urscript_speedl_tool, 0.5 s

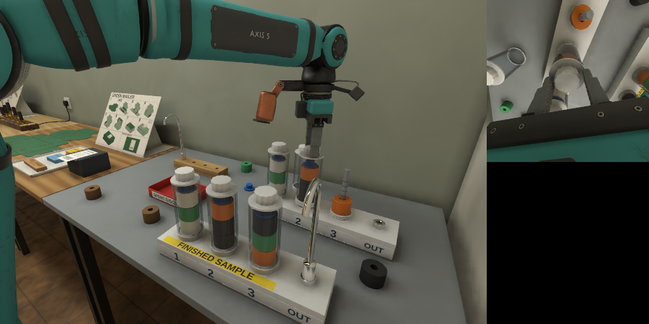R 168 190 565, 0 100 0, -5 0 -100, 47. Camera 396, 0 37 93, 100 1 0

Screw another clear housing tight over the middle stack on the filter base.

speedl(in_tool([0.000, -0.002, 0.000, 0.01, 0.00, -0.49]), a=5)
rq_move(245)
